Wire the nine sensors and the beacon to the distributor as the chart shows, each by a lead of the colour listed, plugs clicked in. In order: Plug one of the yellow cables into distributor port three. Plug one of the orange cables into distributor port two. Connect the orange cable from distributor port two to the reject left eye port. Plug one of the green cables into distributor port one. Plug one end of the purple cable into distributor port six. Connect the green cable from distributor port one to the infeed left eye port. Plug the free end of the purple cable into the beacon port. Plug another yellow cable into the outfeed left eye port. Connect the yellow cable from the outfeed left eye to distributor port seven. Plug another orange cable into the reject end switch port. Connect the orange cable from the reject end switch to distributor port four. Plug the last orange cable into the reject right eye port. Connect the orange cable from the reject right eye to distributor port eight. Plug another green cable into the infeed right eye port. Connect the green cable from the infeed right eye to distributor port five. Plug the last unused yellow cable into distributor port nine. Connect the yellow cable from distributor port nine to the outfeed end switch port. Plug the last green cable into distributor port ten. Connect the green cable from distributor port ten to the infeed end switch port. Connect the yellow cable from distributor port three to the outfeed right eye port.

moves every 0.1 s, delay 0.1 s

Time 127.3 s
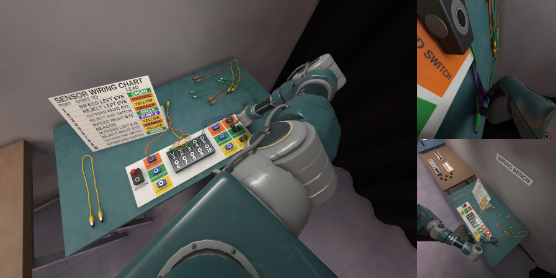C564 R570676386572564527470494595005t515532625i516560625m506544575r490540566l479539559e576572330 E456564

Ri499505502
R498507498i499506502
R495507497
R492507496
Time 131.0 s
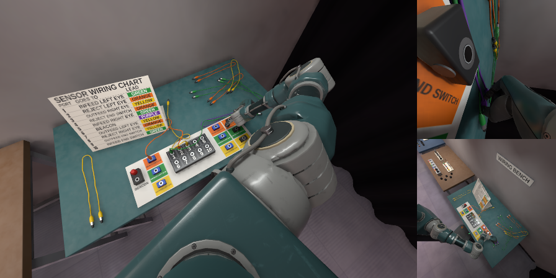C564 R567678385574564520479493598001t512536624i517559626m506544566r490540558l479540553e572575331 E456564

R499481496m500501498r499501499l500501499
R498465492500500502500t506524490i504474488m500501498
R495455485499501505500t505517494i502482493r500501499l500501499
R491456472497503509500t505515495i502484494r500501499
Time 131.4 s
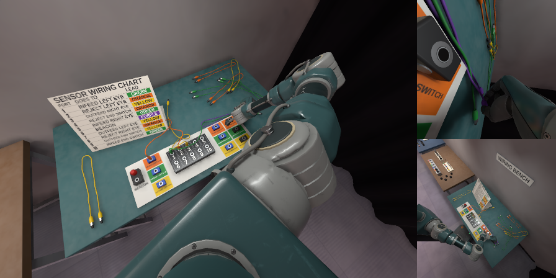C564 R566670383573565520479494598001t512536624i517559626m507545563r490541557l478541552e577569329 E456564

R487464461495504513500t505518494i503481493
R485473456494503515500t505521492i504478491r500501499
R485480458494503514500t504524491i504476490
R488485464495503512500t504526489i504474488
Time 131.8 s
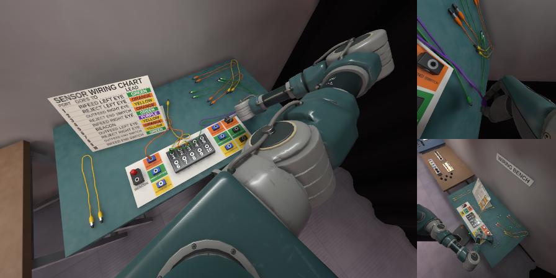C564 R560655368561578513484496599002t513535624i516559626m507545563r490542556l478542551e587553324 E456564

R491489472496502509500t505528488i505471486
R495494483497502505500
R498498494499501502500t506525490i504475488
R499500499t505517494i502482493
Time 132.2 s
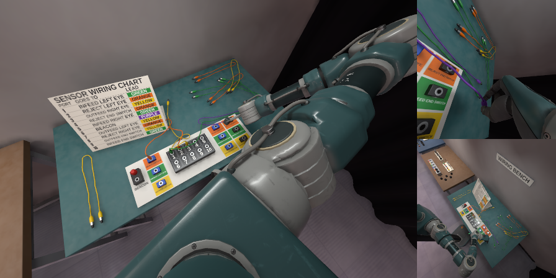C564 R556650356550586506487500599001t511536624i517558626m507545563r490543556l478542551e590547320 E456564

Rt505514496i501486495
Ri502486495
hold
hold
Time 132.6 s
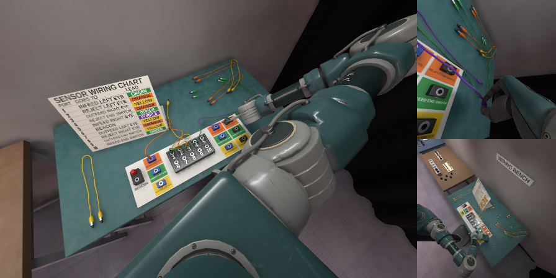C564 R556650356550587506487500599002t512534625i516558626m507545563r490543556l478542551e591546319 E456564

R499500500
R498500501 B499501499
R495499503500499500500 B498502496
R493499506500498500500 B497503492
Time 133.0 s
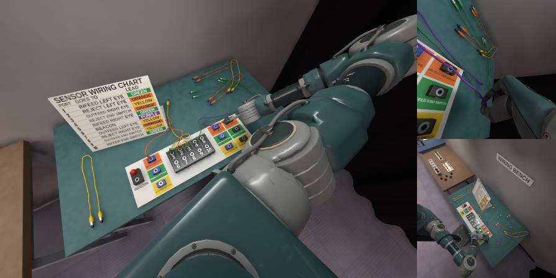C564 R556650357550587506487500599002t513534625i516558626m507545563r490543556l478542551e590547319 E456564

R491499508500498500500 B496505489
R488499510500498500500 B495506487
R486499512500497500500 B494508485
R484499514501496500500 B493509483
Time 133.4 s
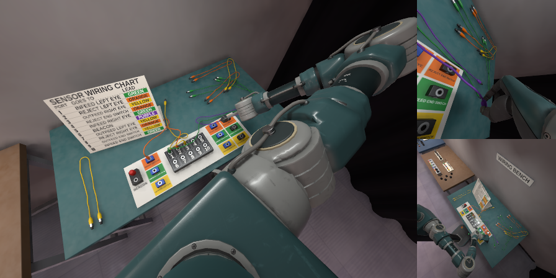C564 R552650361550587507485501599002t513534625i516558626m507545563r490543556l478542551e589549321 E456564

R482499516501496500500 B492509481
R480499517500496500500 B491509479
R480500518500496500500t502516495 B491510478
R479499517501495500500 B491511478
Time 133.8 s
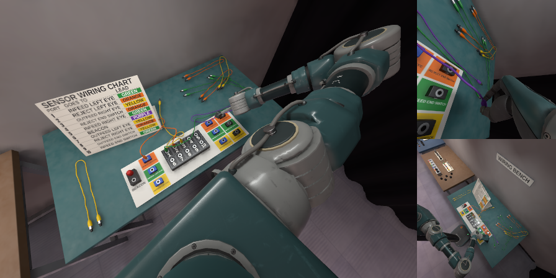C564 R544650368549586510479501598002t513534625i516558626m507545563r490543556l478542551e587553324 E456564

R477498517501495501500 B491511478
R477499516500496501500 B491511478
R478499516500496500500 B491511478
R479499515500496500500 B492511479
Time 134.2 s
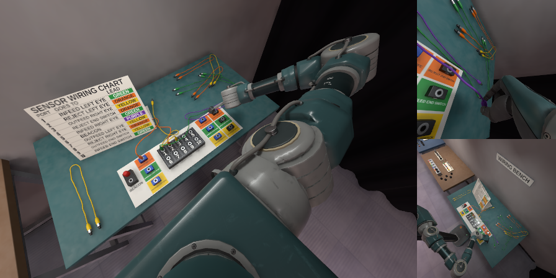C564 R534650377548587514472500596002t512535625i516558626m507545563r490543556l478542551e582558327 E456564

R480499514501496500500 B492510480
R481499512501496500500e490506507 B493508482
R483499510500496500500e490504507 B493507484
R486499509500497500500 B494506486
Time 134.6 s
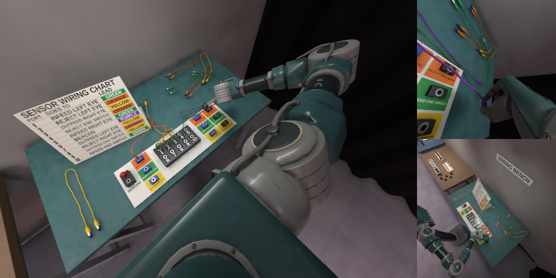C564 R526651384547586517466500594002t512535625i516558626m507545563r490543556l478542551e578562331 E456564

R489500506 B496506489
R492499504501499500500 B497504492
R493499502 B498503495
R497499500500499501500 B499501497
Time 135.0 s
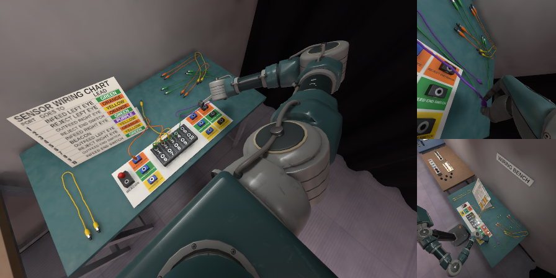C564 R521650387547586518463500593002t512535625i516558626m507545563r490543556l478542551e574564333 E456564

R500499499
hold
hold
hold
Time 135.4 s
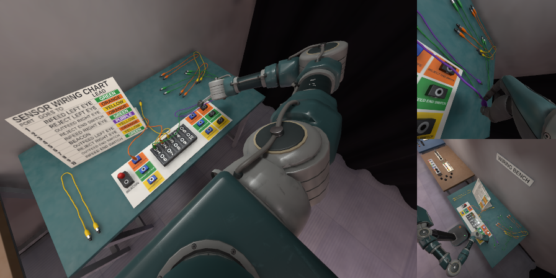C564 R520651387546587518463500593002t512535625i516558626m507545563r490543556l478542551e574564333 E456564

R493494487497504504500
R486489476493507509500
R479486466490509514500
R474487460488509517500
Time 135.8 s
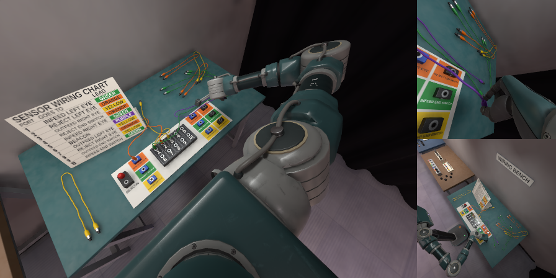C564 R517648382541590512468502595002t512535625i516558626m507545563r490543556l478542551e575563332 E456564

R472489457488506518500t503517495i503485495
R471491457488502518500t503520493i503482493
R470492457488498519500t504522492i504479492
R469493458488494519500t504524490i504477490
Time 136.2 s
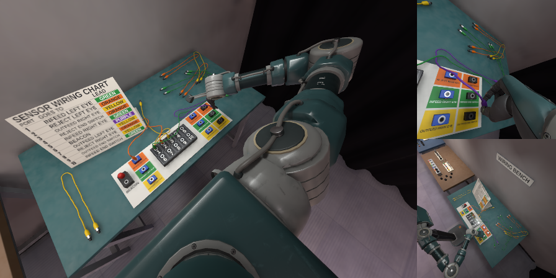C564 R504644364516598492474512596002t511535625i516559626m507545563r490543556l478542551e578560331 E456564

R468494459488490519500t505527489i504474488
R467495460489488519500t507528488i502473487
R465496461489488519500t510528488
R463497462490489518500
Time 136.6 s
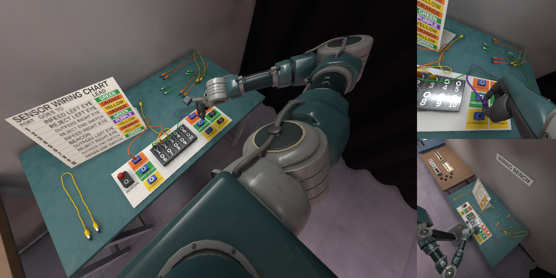C564 R489642346490597476458518589000t508536624i516558626m507545562r490543556l478542551e580559329 E456564

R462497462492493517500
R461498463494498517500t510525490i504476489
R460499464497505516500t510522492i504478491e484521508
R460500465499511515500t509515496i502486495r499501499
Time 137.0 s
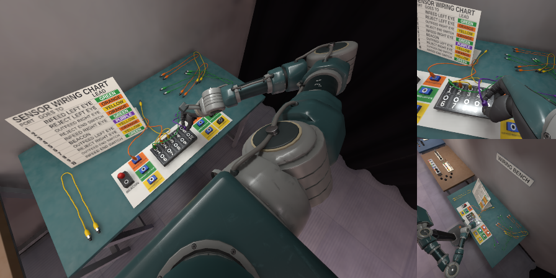C564 R471640330469587462445516582000t509536624i516558626m507545562r490543556l478542551e577564331 E456564

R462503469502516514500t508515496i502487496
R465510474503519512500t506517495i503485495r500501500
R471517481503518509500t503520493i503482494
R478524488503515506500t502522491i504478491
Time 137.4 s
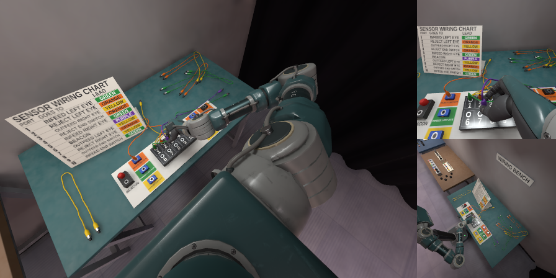C564 R454642318445579473461505592002t514535625i516559626m507545562r490543555l478542551e565582333 E456564

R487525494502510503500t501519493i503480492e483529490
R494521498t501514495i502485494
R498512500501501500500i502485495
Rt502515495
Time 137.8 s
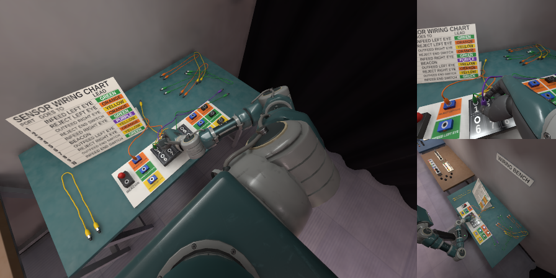C564 R447652315438577484475501597002t513535625i516559626m507545562r490544556l478542551e557597329 E456564

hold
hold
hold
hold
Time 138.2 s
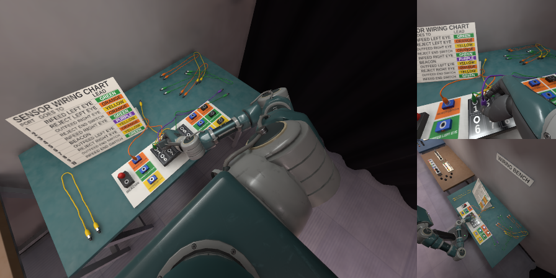C564 R447653315438577484476500597002t513535625i516559626m507545562r490544556l478542551e557598328 E456564

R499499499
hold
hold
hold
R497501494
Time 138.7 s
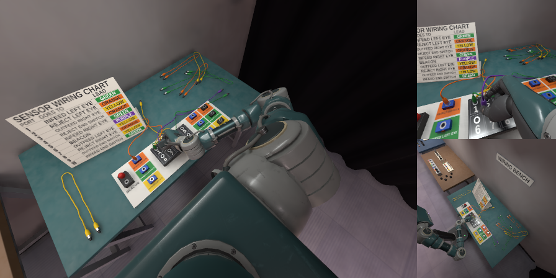C564 R447653315438577484476500597002t513535625i516559626m507545562r490544556l478542551e557598328 E456564

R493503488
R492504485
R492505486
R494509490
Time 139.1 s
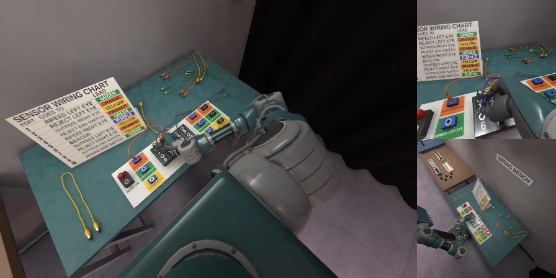C564 R444654311438577484475500597002t513535625i516559626m507545562r490544556l478542551e554601327 E456564

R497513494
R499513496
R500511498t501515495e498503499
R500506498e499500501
